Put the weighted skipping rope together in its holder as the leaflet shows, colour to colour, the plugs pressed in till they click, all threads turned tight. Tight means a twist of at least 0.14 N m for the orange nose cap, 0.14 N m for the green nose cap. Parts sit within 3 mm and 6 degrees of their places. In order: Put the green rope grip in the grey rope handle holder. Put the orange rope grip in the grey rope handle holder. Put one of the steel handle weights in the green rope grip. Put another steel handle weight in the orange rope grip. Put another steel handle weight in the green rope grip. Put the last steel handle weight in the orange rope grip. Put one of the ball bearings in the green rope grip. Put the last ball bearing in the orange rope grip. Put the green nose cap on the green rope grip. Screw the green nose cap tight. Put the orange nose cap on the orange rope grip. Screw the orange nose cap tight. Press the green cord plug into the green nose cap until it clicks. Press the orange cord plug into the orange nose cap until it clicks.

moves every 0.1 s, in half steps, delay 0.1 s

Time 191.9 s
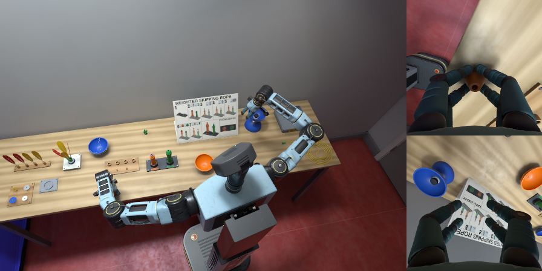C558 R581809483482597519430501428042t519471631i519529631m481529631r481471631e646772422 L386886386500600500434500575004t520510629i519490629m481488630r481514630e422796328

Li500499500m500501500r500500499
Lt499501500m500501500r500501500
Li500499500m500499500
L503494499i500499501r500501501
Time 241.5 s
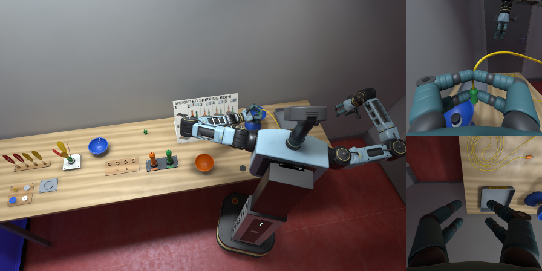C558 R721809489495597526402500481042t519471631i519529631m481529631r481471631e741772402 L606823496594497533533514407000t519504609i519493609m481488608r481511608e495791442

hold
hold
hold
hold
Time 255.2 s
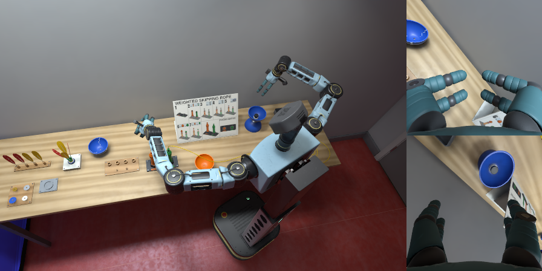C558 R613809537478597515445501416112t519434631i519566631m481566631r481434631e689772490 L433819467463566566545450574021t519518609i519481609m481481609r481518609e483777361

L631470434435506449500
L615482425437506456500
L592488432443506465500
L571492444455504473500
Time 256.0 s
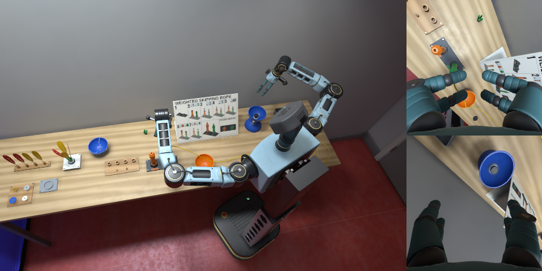C558 R613809537478597515445500416112t519434631i519566631m481566631r481434631e689772490 L460814453494596528533476591021t519518609i519481609m481481609r481518609e483772364

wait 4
L501500498
hold
hold
L501500498 B500503497
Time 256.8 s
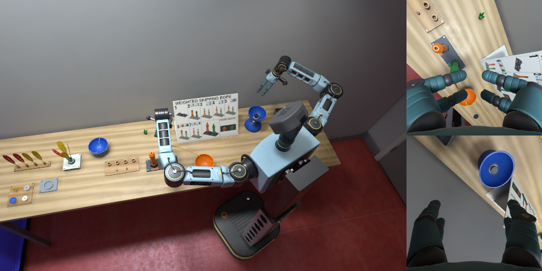C558 R613809537478597515445501416112t519434631i519566631m481566631r481434631e689772490 L460815452495596526533477591021t519518609i519481609m481481609r481518609e483772364

B500513488
B500527474
B500541461
B500551451
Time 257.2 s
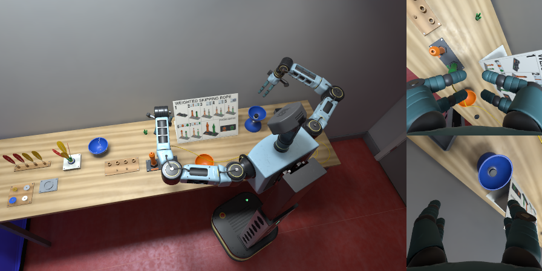C558 R616810533479596515441500419112t519434631i519566631m481566631r481434631e688772484 L459814456496596526538477590021t519518609i519481609m481481609r481518609e478772365

B501557445
B501559443
B501556446
B501549453
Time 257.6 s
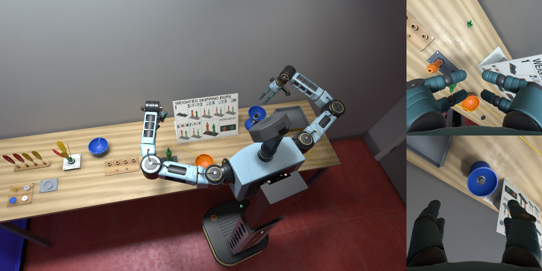C558 R617809516482597519428501430112t519434631i519566631m481566631r481434631e681772454 L449815467501596527552477582021t519518609i519481609m481481609r481518609e452772376

B501538463
B500526475
B500512488
B498509490
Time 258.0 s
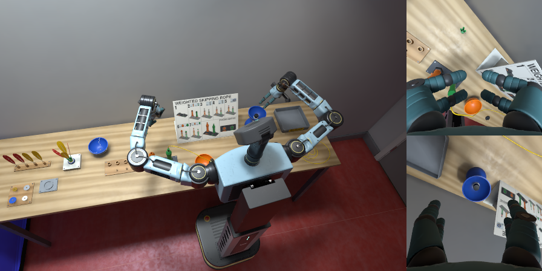C558 R617809509484597521423501436112t519434631i519566631m481566631r481434631e677772442 L446815473503596527559477577021t519518609i519481609m481481609r481518609e443772382

B494518481
B489534466
B486547454
B484555446
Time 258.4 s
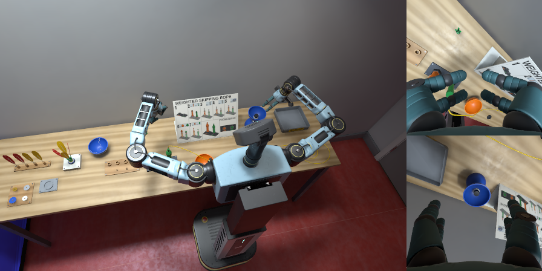C558 R621810501484596521419500441112t519434631i519566631m481566631r481434631e674772432 L448814477504596526564477573021t519518609i519481609m481481609r481518609e437772385

B483559443
B484557444
B486551450
B489540459
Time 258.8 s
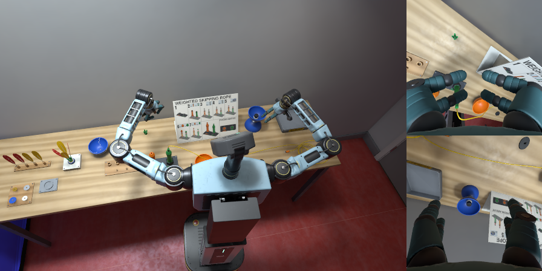C558 R618809478489596524411501455112t519434631i519566631m481566631r481434631e663772403 L443815481509596526575476562021t519518609i519481609m481481609r481518609e421772393

B492527472
B496512487
hold
hold
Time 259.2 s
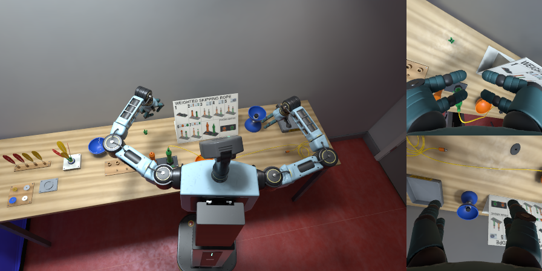C558 R617809469491596524408501461112t519434631i519566631m481566631r481434631e655772388 L443815484511596525579476557021t519518609i519481609m481481609r481518609e413772399

hold
hold
hold
hold
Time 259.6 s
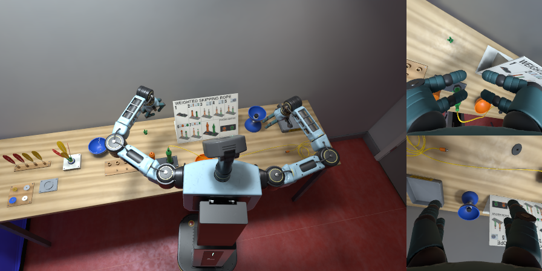C558 R618809470490597524408500461112t519434631i519566631m481566631r481434631e655772388 L444815485510596525579477557021t519518609i519481609m481481609r481518609e414772399

hold
hold
hold
hold
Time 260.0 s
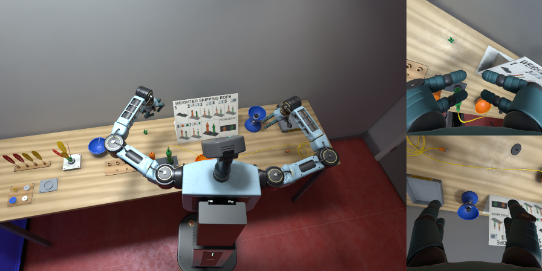C558 R618809470490597524408501461112t519434631i519566631m481566631r481434631e655772388 L444815485510596525579477557021t519518609i519481609m481481609r481518609e413772399

hold
R515516496499486497500t500505500i500495500m500496500r500505500 L499498497
R536538494496470494500t500512500i500488500m500488500r500512500 L501498498
R562566493494448489500
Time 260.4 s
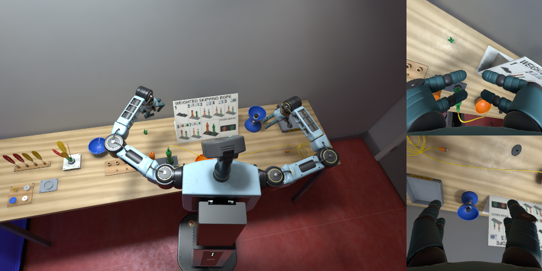C558 R619810469490597524409501458111t519436632i519564632m481564631r481436632e655772388 L444815485510596525579477557021t519518609i519481609m481481609r481518609e413772399

R580588492491432485500t500510499i500490499m500489499r500510499
R594602492490420482500t500510499i500490499m500490499r500510499
R599608490489412480500t500511498i500490499m500489498r500510499
R602610489489408480500t500512491i500489493m500488491r500511493
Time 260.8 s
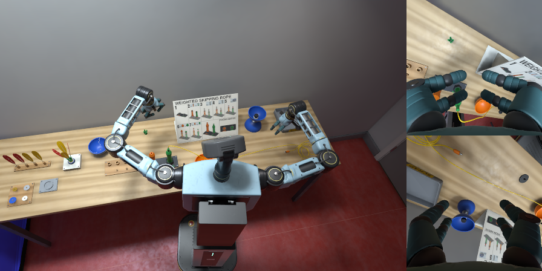C558 R632825468490598515433504426080t519453631i519549631m481548631r481451631e656775386 L444815485510596525579477557021t519518609i519481609m481481609r481518609e414772399

R602612489490404478500t500515485i500487487m500486486r500513487 L499498497
R603614490490404478500t500515483i500483482m500484483r500517482
R602614489490406478500t499512487i500486485m500487486r500514485
R602616489490410478500t500509491i500489489m500490490r500511489
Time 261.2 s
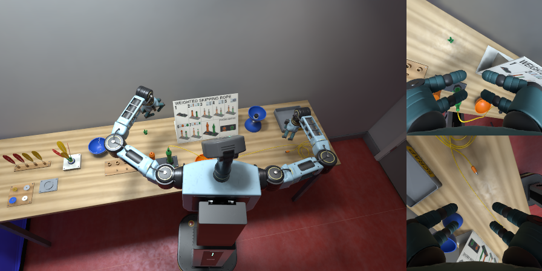C558 R646840467495600506472505404048t519469615i519533618m481533617r481467618e655778387 L444815485510596525579477557021t519518609i519481609m481481609r481518609e414772399

R595616490491416481500t500508496i500491493m500491494r500509493
R575624490494434484500t500501500i500497499m500497499r500503499
R552630493496454489500t500506497i500490495m500491495r500510495e479532537
R529626494t500502499i500498499m500497499r500502499
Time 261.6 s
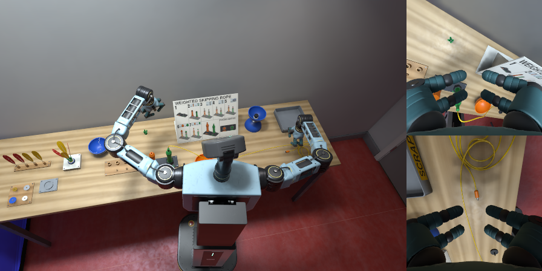C558 R660859466502600500513500401032t519476610i519524610m481524610r481476610e654782391 L444814485510596525579477557021t519518609i519481609m481481609r481518609e414772399

R514614498i500498499r500502499
R505592498502496496500
R498572499
R499544497
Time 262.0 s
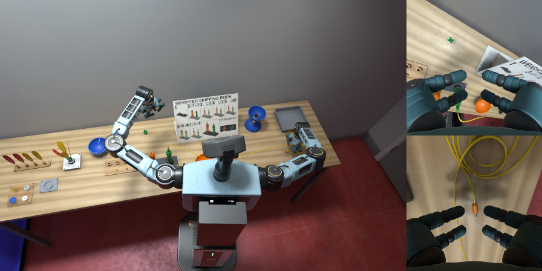C558 R663876465504600500521499402026t519479609i519521609m481521609r481479609e650787396 L444815485510596525579477557021t519518609i519481609m481481609r481518609e413772399

R499524497
hold
hold
hold
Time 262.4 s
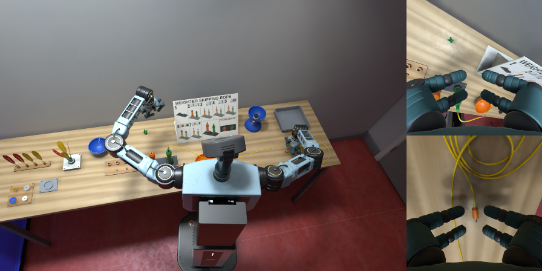C558 R663880465505600500521499402026t519479609i519521609m481521609r481479609e649790398 L444814485510596525579477557021t519518609i519481609m481481609r481518609e413772399

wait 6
R498496499
hold
hold
hold
L500498496
hold
hold
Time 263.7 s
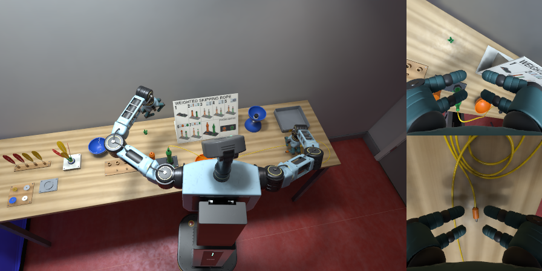C558 R663880466505600500521499402026t519479609i519521609m481521609r481479609e649790398 L444815485510596525579477557021t519518609i519481609m481481609r481518609e413772399

R502520496500494500500
R506538496502490501500
R509552495501488503500
R510548498501488503500
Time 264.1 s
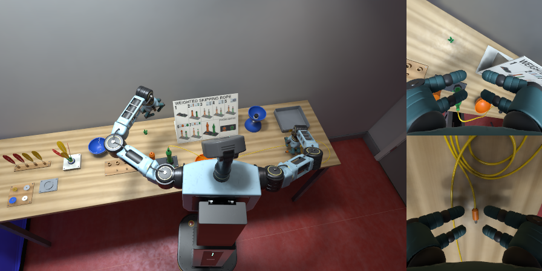C558 R663882465505600500523499403026t519479609i519521609m481521609r481479609e648791399 L444814484510596525579477557021t519518609i519481609m481481609r481518609e413772399

R508534497
hold
hold
hold
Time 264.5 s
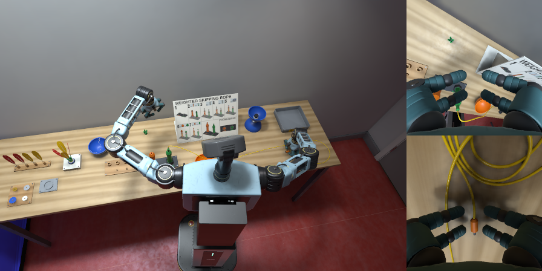C558 R664889465503600501528500404026t519479609i519521609m481521609r481479609e646795401 L444814484510596525579477557021t519518609i519481609m481481609r481518609e413772399

hold
R499500497
R499504497
R499508497
R498512499501500498500
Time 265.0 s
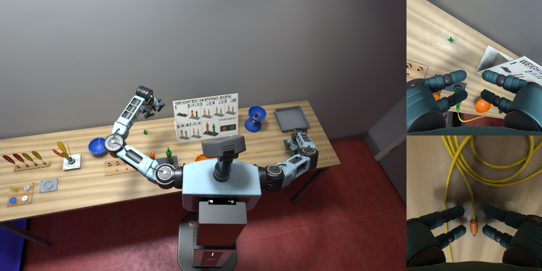C558 R664889465503600501528500404026t519479609i519521609m481521609r481479609e646795401 L444814484510596525579477557021t519518609i519481609m481481609r481518609e413772399

R498514499
R498512499
R499508497
R499498497
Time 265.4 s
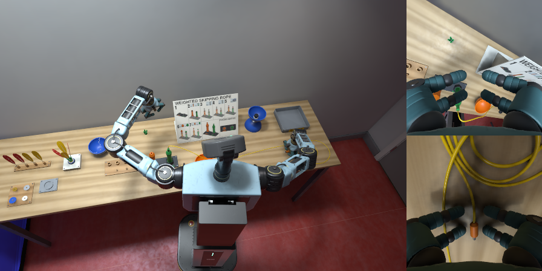C558 R664891465504600501528500404026t519479609i519521609m481521609r481479609e645796402 L444814484510596525579477557021t519518609i519481609m481481609r481518609e413772399

hold
hold
hold
hold
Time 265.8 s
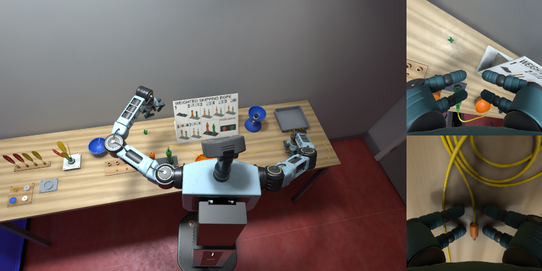C558 R664891465504600501528500404026t519479609i519521609m481521609r481479609e645796401 L444814484510596525579477557021t519518609i519481609m481481609r481518609e413772399

hold
Rt500503500i500496500m500497500r500503500
R501500498t500505500i500495500m500495500r500505500
Ri500495500
Rt500505500i500495500m500495500r500505500
Rt500505500i500495500m500495500r500505500
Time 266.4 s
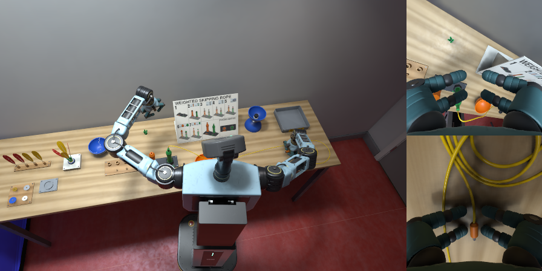C558 R664891465504600501528500404017t519483609i519517609m481517609r481483609e645796401 L444814484510596525579477557021t519518609i519481609m481481609r481518609e413772399

Rt500505500i500495500m500495500r500505500
Rt500505500i500495500m500495500r500505500
Rt500505500i500495500m500501500r500499500
Rt500505500i500495500m500501500r500499500
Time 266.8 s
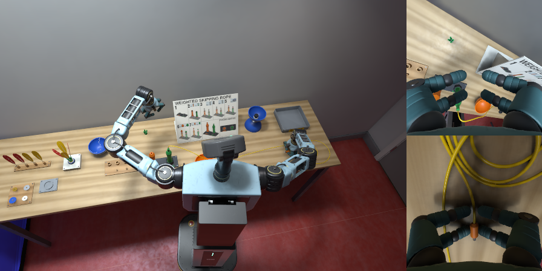C558 R664891465504600501528500404007t519489609i519512609m481513609r481487609e645796401 L444814484510596525579477557021t519518609i519481609m481481609r481518609e413772399

Rt500505500i500495500
Rt500505500i500495500
Rt500505500i500495500
Rt500505499i500494499
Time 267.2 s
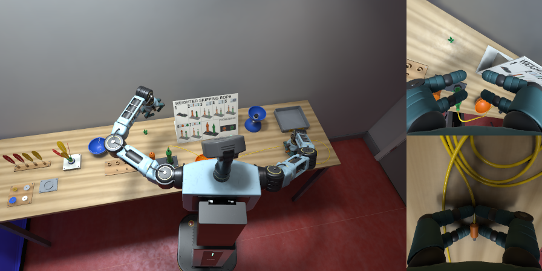C558 R664891465504600501528500404000t519493610i519508610m481514609r481486609e645796401 L444814484510596525579477557021t519518609i519481609m481481609r481518609e413772399

Rt500503497i500494496m500496498r500504498
Rt500508492i500487489m500488492r500512492
Rt500512488i500482482m500482486r500518486
R498500499t500513488i500481482m500483486r500518486
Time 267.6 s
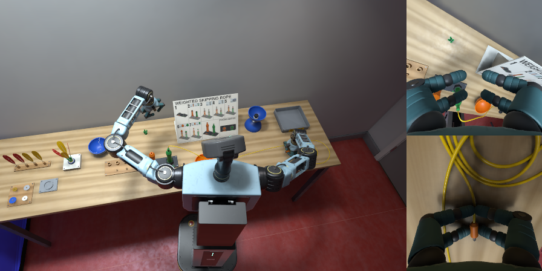C558 R664891465504600501528500404000t519494610i519507610m481512608r481488608e645796402 L444814484510596525579477557021t519518609i519481609m481481609r481518609e413772399

Rr500517486
hold
hold
R499474497
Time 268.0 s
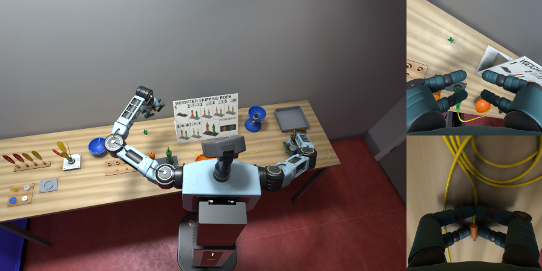C558 R664891465504600501528500404000t519495609i519507609m481511608r481488608e645796402 L444814484510596525579477557021t519518609i519481609m481481609r481518609e413772399

R499444497
R501406498
R499376497
R499358497t500511490
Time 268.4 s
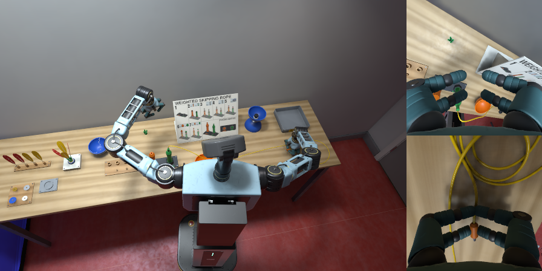C558 R664883466504600501528500404000t519495609i519507610m481511608r481488608e647793399 L444814485510596525579477557021t519518609i519481609m481481609r481518609e413772399

R499348497
R501344498500498500500
R500346500504492500500
R499358508518478495500
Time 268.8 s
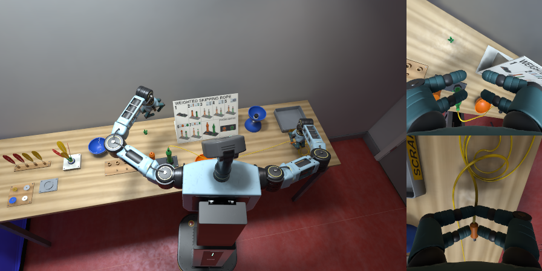C558 R664861466505600502528501404000t519495609i519507610m481511608r481488608e653784392 L444814484510596525579477557021t519518609i519481609m481481609r481518609e413772399

R497376516533462491500
R498408523548444487500
R498438530558432484500
R497462531565426483500
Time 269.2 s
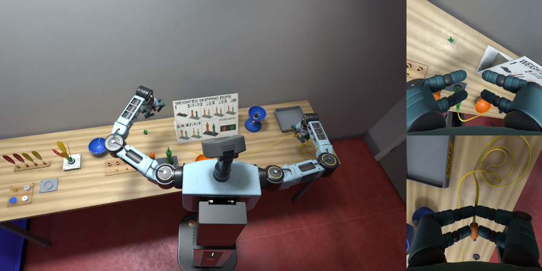C558 R664843469507598520547514413000t519495609i519507610m481511608r481488608e657779383 L444814484510596525579477557021t519518609i519481609m481481609r481518609e413772399

R497472531567422482500
R496476533570422481500
R498478534570420481500
R498478534570422481500
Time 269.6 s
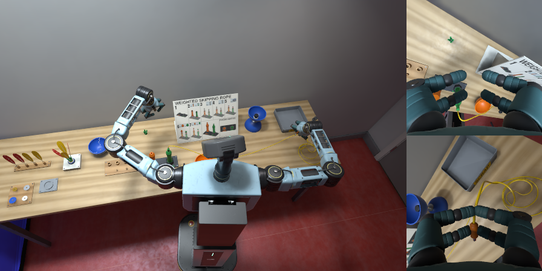C558 R663838476498582557581534453000t519495609i519507610m481511608r481488608e659777369 L444814484510596525579477557021t519518609i519481609m481481609r481518609e413772399

R500478535570426481500
R492478538568444476500
R479480541568464471500
R469484539563484472500
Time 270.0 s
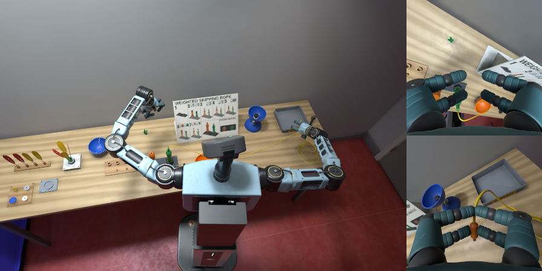C558 R662835481483562577594534493000t519495609i519507610m481511608r481488608e659777367 L444814484510596525579477557021t519518609i519481609m481481609r481518609e413772399

R464488530548498476500
R470492517533510480500e497510501
R473496512523514484500
R472496509518516489500e498510505
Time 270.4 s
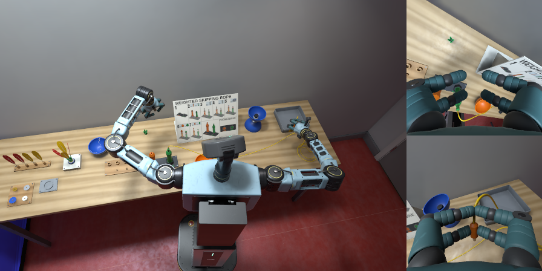C558 R656833487489542590598522501000t519495609i519507610m481511608r481488608e659779367 L444814484510596525579477557021t519518609i519481609m481481609r481518609e413772399

R469494510520514489500e499506513
R454480514525518487500e498506519
R433466518532524484500e497498531
R416450517532534482500e496496547
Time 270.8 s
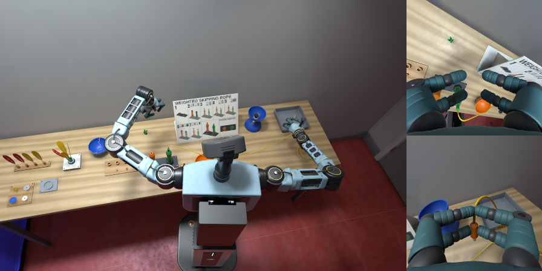C558 R651830489500531595599515494000t519495609i519507610m481511608r481488608e659780369 L444814484510596525579477557021t519518609i519481609m481481609r481518609e413772399

R406440513531540479500
R405430507527544479500
R404424503525544478500
R403420500522544479500
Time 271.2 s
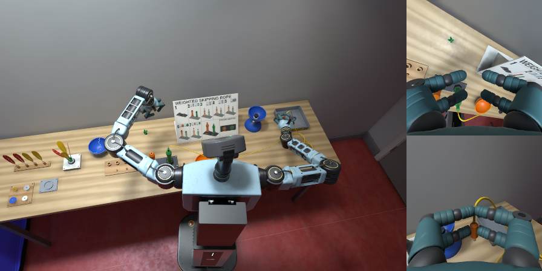C558 R639822492520516597597508478000t519495609i519507610m481511608r481488608e658779375 L444814484510596525579477557021t519518609i519481609m481481609r481518609e413771399

R403418500522544481500
R408422500521542483500
R417428500518540484500
R430438499517534486500
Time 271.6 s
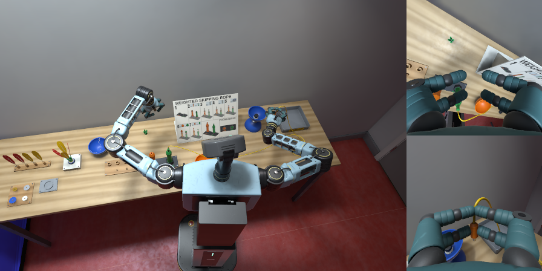C558 R625810492542503591591502458000t519495609i519507610m481511608r481488608e654779391 L444814484510596525579477557021t519518609i519481609m481481609r481518609e413771399

R445450499514526489500
R463464499510518492500e450454572 Le502500501
R478478499
hold
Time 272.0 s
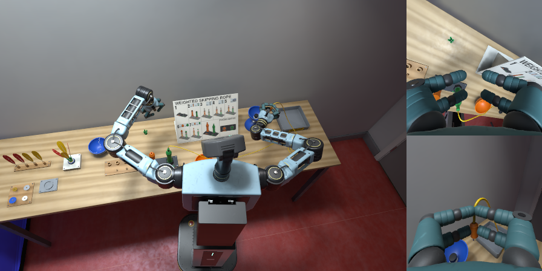C558 R616803492554495584584500446000t519495609i519507610m481511608r481488608e647779404 L444814484510596525579477557021t519518609i519481609m481481609r481518609e413771399

hold
hold
hold
hold
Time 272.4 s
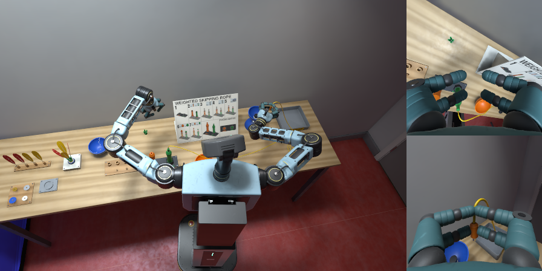C558 R616801493555493583584500445000t519495609i519507610m481511608r481488608e644774407 L444814484510596525579477557021t519518609i519481609m481481609r481518609e413771399

hold
hold
B500502500
B498508500
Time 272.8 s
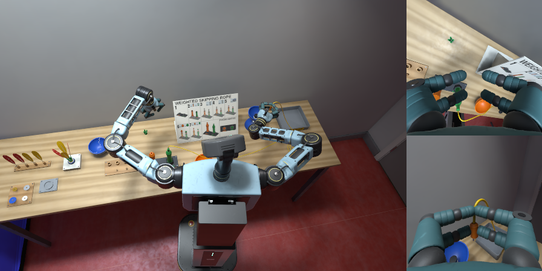C558 R616801493555494583584500445000t519495609i519507610m481511608r481488608e644774407 L444814484510596525579477557021t519518609i519481609m481481609r481518609e413771399

B497517500
B495527500
B493535500
B491543500
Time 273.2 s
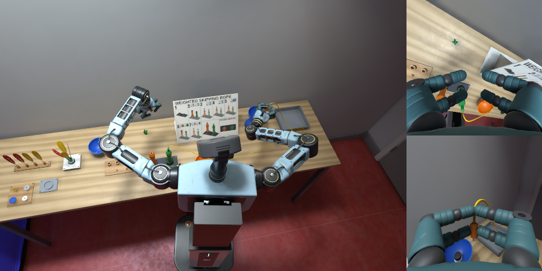C558 R609802491555494583584500445000t519495609i519507610m481511608r481488608e638774406 L437814483510596525579477557021t519518609i519481609m481481609r481518609e407771398

B490549500
B490555499
B489560499
B488564499
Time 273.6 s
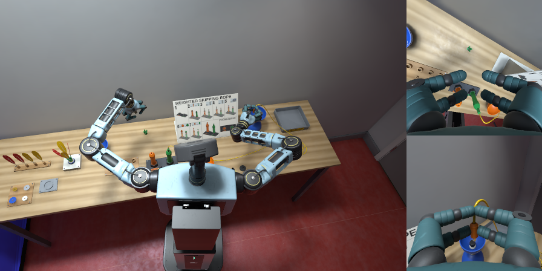C558 R585802486555494583583500445000t519495609i519507610m481511608r481488608e612774401 L413814478510596525579477557021t519518609i519481609m481481609r481518609e382771393

B487566500
B487568500
B487568500
B487567500
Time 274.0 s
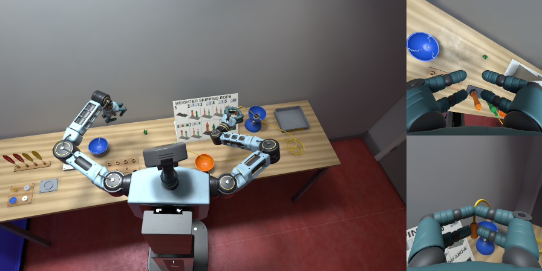C558 R560801482555494583583500445000t519495609i519507610m481511608r481488608e592774397 L388814474510596525579477557021t519518609i519481609m481481609r481518609e361771389

B487564500
R503500497 B488561500
B489557499
B490551499
